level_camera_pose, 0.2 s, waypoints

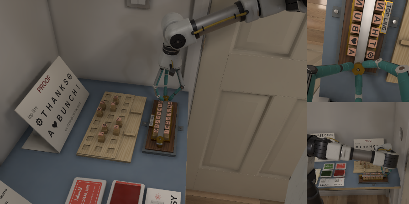R 81 636 799, 0 100 0, -89 0 46, 20, tips 0 -16 199, 16 7 199, -12 9 199. Base. Camera 691, 3 64 77, 100 -5 0
R520659450500600500411500546020t500500500i500500500m500500500 B500500500

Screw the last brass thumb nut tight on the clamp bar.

R520659450500600500422500562004t500516494i476489491m518484491
